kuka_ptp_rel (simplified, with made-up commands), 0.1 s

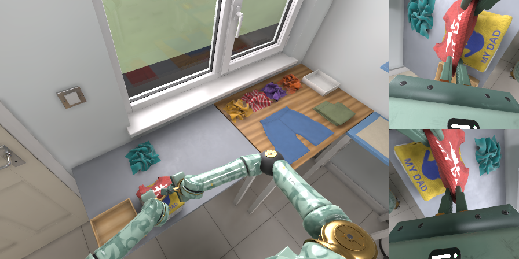R joints 74 24 -94 97 -163 79 155, 527 -50 161, 50 13 -86, 87 -9 49, 9. L joints 73 25 -93 98 -165 80 154, 525 52 159, 51 -13 -85, -86 -8 -50, 10. Torso joints 387. Base. Camera 198 114 1049, 48 -38 -79, -56 -82 5

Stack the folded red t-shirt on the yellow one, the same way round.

R: PTP_REL {A1 -0.08, A2 0.12, A3 -1.33, A4 0.36, A5 -0.50, A6 -0.79, A7 1.60}
R: GRIP(4.7)
L: PTP_REL {A1 0.34, A2 -0.15, A3 -2.02, A4 0.27, A5 -0.32, A6 -1.07, A7 2.26}
L: GRIP(5.3)
